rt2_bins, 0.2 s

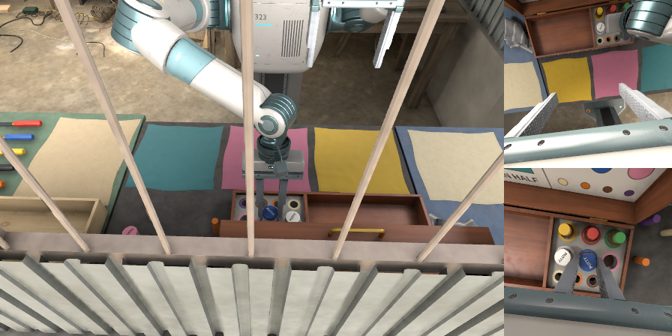R 693 -22 80, 21 0 -98, 0 -100 0, 35. L 509 120 375, 0 0 -100, 0 -100 0, 128. Base. Camera 1144 -45 784, -64 -3 -77, -3 100 -1

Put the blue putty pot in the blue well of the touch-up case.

0 128 128 125 128 128 128 192 128 128 128 128 128 128 0 128 128 128
